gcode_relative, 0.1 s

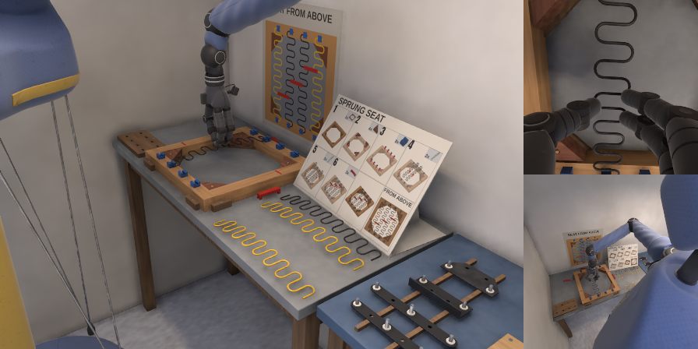R 606 -212 97, 0 -1 -100, -38 -93 1, 23, tips 0 -24 177, 15 22 178, -15 22 178. Base. Camera -541 -1128 696, 75 49 -45, 55 -84 0

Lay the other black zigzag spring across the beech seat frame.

G91 G1 X-1.9 Y-6.6 Z8.4 A0.0 B0.0 C-1.2 S47.8
M100 (thumb) 0.0 -5.3 0.0
M100 (index) 0.0 5.3 0.0
M100 (middle) 0.0 5.3 0.0
